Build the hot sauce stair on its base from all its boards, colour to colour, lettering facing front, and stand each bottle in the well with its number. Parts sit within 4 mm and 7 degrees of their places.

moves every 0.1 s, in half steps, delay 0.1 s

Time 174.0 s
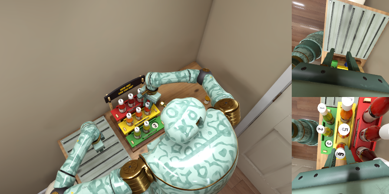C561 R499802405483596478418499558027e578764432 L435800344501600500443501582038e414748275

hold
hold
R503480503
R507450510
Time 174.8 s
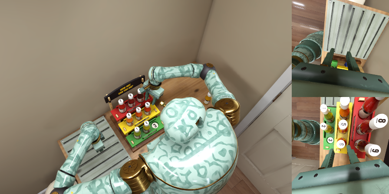C561 R507791410482597481424499565040e587755436 L435800344501600500443501582038e414748275

R597520533504534493500e602496494
R599526532504534493500
R599526532506534492500
R599526532504534493500
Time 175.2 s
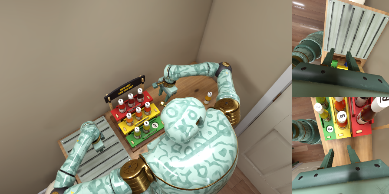C561 R527795417483598489444499583043e610754433 L435800344501600500443501582038e414748275

R597528533504532491504
R599528532504532491500
R598526530502534491500
R598524530502534491500
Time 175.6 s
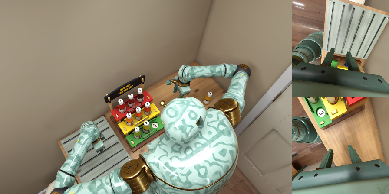C561 R549801424486599496466499594047e631748425 L435800344501600500443501582038e414748275

R598526530502532491500
R598526530502532491500
R598526530502534491504
R600526530502534491500
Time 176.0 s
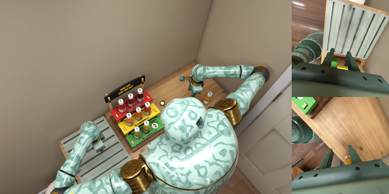C561 R570807431492600500491500600048e646737414 L435800344501600500443501582038e414748275

R598524528500532492500
R595524527500532492500
R586522523500528492500
R572518519500524494500
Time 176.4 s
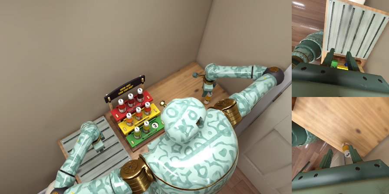C561 R591813437498600501516499599051e652728406 L435800344501600500443501582038e414748275

R548512513499516496500
R521504507499508498500
R504500501
hold
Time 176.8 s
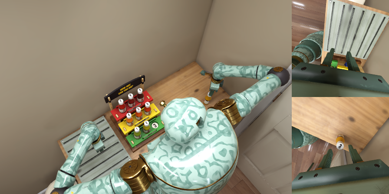C561 R600815439500600500526499596051e653725405 L435800344501600500443501582038e414748275

hold
hold
R498530499500498500500
R497558497500496500500
R499562498500496500500
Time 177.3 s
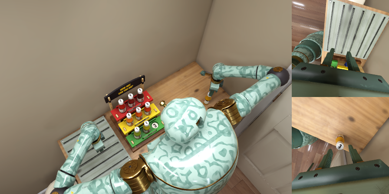C561 R599820439500600500525500597051e652729407 L435800344501600500443501582038e414748275

R502550499
R500528500
hold
hold
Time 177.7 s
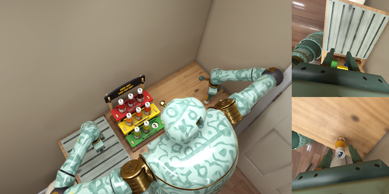C561 R599829439500600500524500597051e650732409 L435800344501600500443501582038e414748275

R500498500500500500460
R500500500500500500460
R500500500500500500469
hold
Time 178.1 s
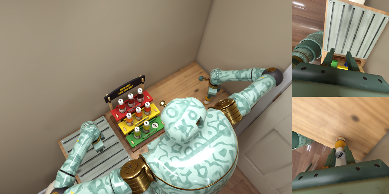C561 R599829439501600500524500597027e650732409 L435800344501600500443501582038e414748275

R498496499
R490478495
R475458486
R450454471
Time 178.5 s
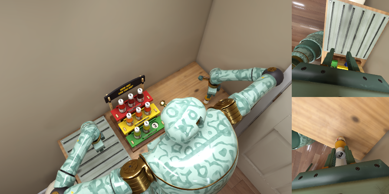C561 R597824438501600500524500597027e651731408 L435800344501600500443501582038e414748275

R425458457
R411466453
R408474449498502501500
R408476447
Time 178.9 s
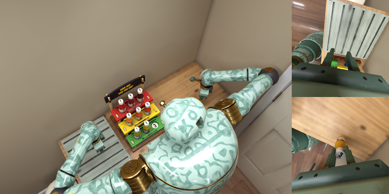C561 R579817428501600500524500597027e646739414 L435800344501600500443501582038e414748275

R408476449e442556546
R408476447
R406476448
R408476447
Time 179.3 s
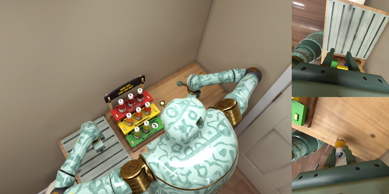C561 R559812416501600500525500597027e630752424 L435800344501600500443501582038e414748275

R408476449
R408476447501502502500
R408476447
R408476447
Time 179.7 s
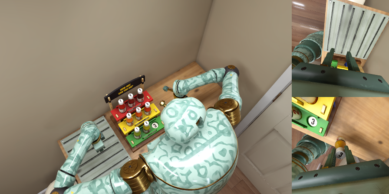C561 R538807405500600500525499597027e604758433 L435800344501600500443501582038e414748275

R408478447
R410478449e378496504
R415482450e388496495
R427492456e409498487
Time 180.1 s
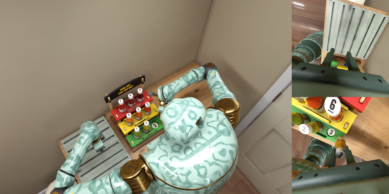C561 R519803394501600500525500597027e577757435 L435800344501600500443501582038e414748275

R445500468e435504485
R470502484
hold
R500498500
